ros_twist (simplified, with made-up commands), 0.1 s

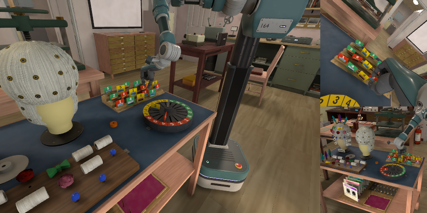R 217 -551 115, -6 -10 -99, -57 -82 12, 5, tips 15 32 124, 16 61 125, 6 44 73, -10 40 66, -22 40 58. Base. Camera 943 -396 414, -86 -9 -50, -13 99 4

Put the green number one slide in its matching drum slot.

twist: {linear: {x: -0.223, y: -0.149, z: 0.009}, angular: {x: 0.01, y: -0.01, z: -0.45}}
gripper: {position: 0.005}
thumb: {thumb_x: 0.000, thumb_y: 0.000, thumb_z: 0.000}
index: {index_x: 0.000, index_y: 0.000, index_z: 0.000}
middle: {middle_x: 0.000, middle_y: 0.000, middle_z: 0.000}
ring: {ring_x: 0.000, ring_y: 0.000, ring_z: 0.000}
little: {little_x: 0.000, little_y: 0.000, little_z: 0.000}
cmd_vel: {linear: {x: 0.000, y: 0.000}, angular: {z: 0.00}}
